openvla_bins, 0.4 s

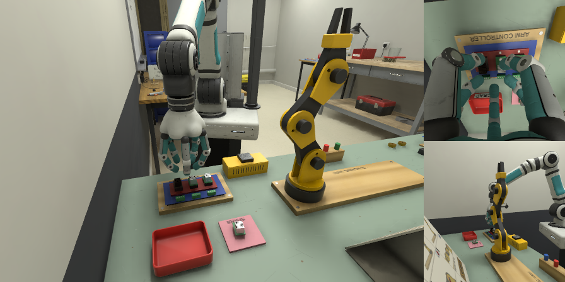R -67 59 549, 1 90 44, 73 30 -62, 44, tips 0 -37 147, 25 -8 147, 15 20 147, -16 22 147, -26 -8 147. Base. Camera 1188, -1 -90 -44

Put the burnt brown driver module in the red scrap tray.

111 133 120 127 116 122 37 128 137 128 126 129 127 127 127 127 130 126 127 131 129 127 128 128 128
